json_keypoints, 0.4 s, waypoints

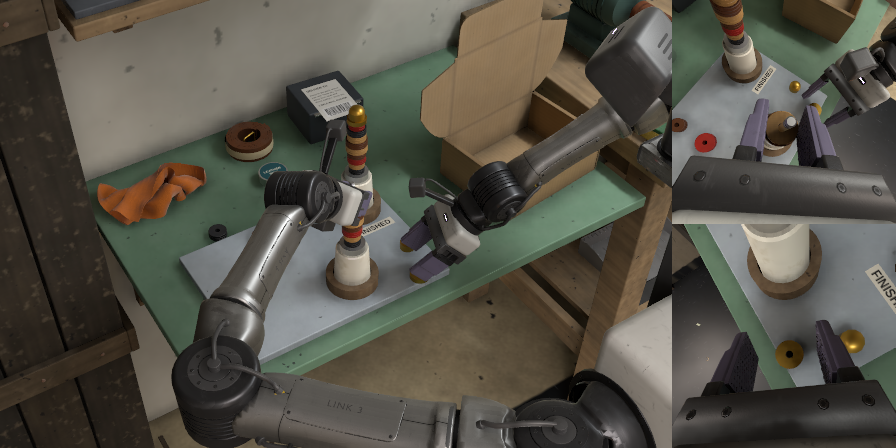R 550 40 866, 27 65 -71, 92 -38 0, 60. L 600 136 1002, 34 -71 -62, -90 -43 -1, 31. Base. Camera -318 708 1989, 62 -37 -69, -52 -85 -1
{"right": {"points": [517.8, -38.5, 950.8, 512.9, 54.8, 865.6, 586.8, 24.4, 865.5]}, "left": {"points": [559.3, 221.7, 1076.4, 576.8, 125.6, 1002.2, 622.9, 147.3, 1002.4]}, "base": [0.0, 0.0, 0.000]}

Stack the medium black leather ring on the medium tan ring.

{"right": {"points": [517.6, -38.6, 950.5, 512.7, 54.7, 865.2, 586.6, 24.4, 865.2]}, "left": {"points": [559.3, 221.7, 1076.4, 564.1, 119.6, 1002.1, 635.6, 153.3, 1002.5]}, "base": [0.0, -0.5, 0.000]}
